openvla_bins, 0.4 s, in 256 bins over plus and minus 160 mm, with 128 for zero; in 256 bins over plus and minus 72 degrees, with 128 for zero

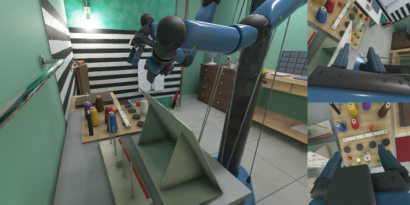R -119 -222 849, -38 90 19, -37 -34 86, 94. L 7 -103 584, -15 29 95, 71 -63 31, 45. Base. Camera 443, 2 -93 -36

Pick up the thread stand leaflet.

128 128 128 128 128 128 255 128 128 128 128 128 128 122 162 208 117
